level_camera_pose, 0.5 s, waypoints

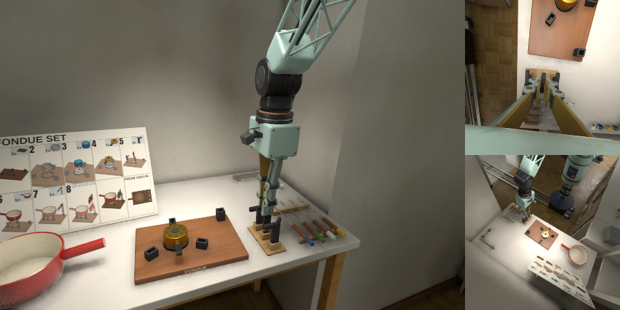R 104 365 605, 0 100 1, -33 -1 94, 9. Camera 1200, 1 34 94, 100 -3 0
R526591401500600501467499594009

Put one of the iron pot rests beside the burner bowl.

R509582396500600500536500593000
